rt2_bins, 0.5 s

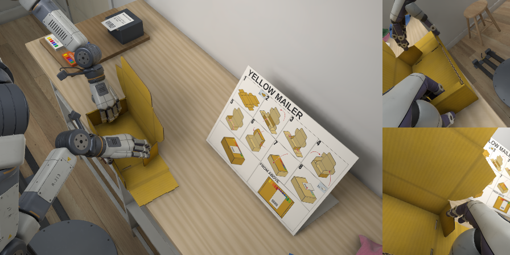R 338 -112 926, 19 9 -98, 95 -27 16, 96, tips 15 -9 124, 21 104 125, 5 113 123, -12 107 122, -28 105 102. L 370 107 883, -3 5 -100, 9 99 4, 3, tips 16 -39 122, 22 -57 124, 4 -57 123, -12 -57 121, -27 -58 109. Base. Camera 72 -798 1907, 38 51 -77, 80 -60 0

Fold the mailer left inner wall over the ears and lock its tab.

0 128 128 128 128 128 128 19 128 128 128 128 128 128 128 128 128 128 128 128 128 128 128 128 129 124 156 125 128 255 128 128 128 128 128 128 128 128 128 128 127 129 128 128 128 128 128 128
